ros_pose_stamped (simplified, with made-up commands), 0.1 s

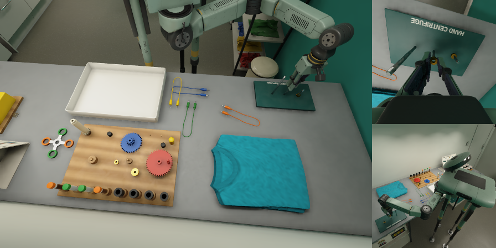R 556 451 95, 0 0 -100, 19 98 0, 15. Base. Camera 875 -183 720, -42 14 -90, 33 95 0
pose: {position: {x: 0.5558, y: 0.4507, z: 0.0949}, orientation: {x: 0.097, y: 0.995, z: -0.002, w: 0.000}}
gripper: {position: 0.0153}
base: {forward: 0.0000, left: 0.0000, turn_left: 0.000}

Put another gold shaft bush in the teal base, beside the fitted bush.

pose: {position: {x: 0.5545, y: 0.4507, z: 0.0892}, orientation: {x: 0.097, y: 0.995, z: 0.000, w: 0.003}}
gripper: {position: 0.0000}
base: {forward: 0.0001, left: 0.0001, turn_left: 0.000}
